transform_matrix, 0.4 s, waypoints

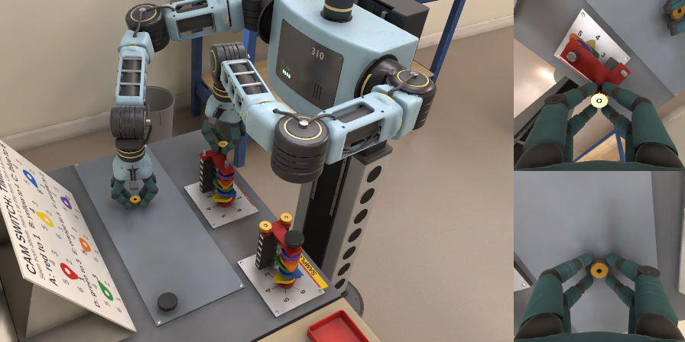R 493 -119 23, 0 0 -100, 91 -40 0, 18, tips 19 -17 131, 19 17 131, -19 17 131, -19 -17 131. L 285 -64 141, 0 0 -100, 57 -82 0, 6, tips 19 11 131, 19 -11 131, -19 -11 131, -19 11 131. Camera 853 699 887, -50 -56 -65, -79 60 9
right matrix: 0.404 0.915 0.003 0.493 0.915 -0.404 -0.002 -0.119 -0.001 0.004 -1.000 0.023; gripper: 0.018; thumb: 0.019 -0.017 0.131; index: 0.019 0.017 0.131; middle: -0.019 0.017 0.131; ring: -0.019 -0.017 0.131
left matrix: 0.824 0.566 -0.001 0.285 0.566 -0.824 -0.003 -0.064 -0.002 0.002 -1.000 0.141; gripper: 0.006; thumb: 0.019 0.011 0.131; index: 0.019 -0.011 0.131; middle: -0.019 -0.011 0.131; ring: -0.019 0.011 0.131

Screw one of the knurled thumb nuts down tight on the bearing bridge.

right matrix: 0.404 0.915 0.003 0.493 0.915 -0.404 -0.002 -0.119 -0.001 0.003 -1.000 0.023
left matrix: -0.139 0.990 0.002 0.285 0.990 0.139 -0.001 -0.064 -0.001 0.002 -1.000 0.141; index: 0.019 -0.012 0.132
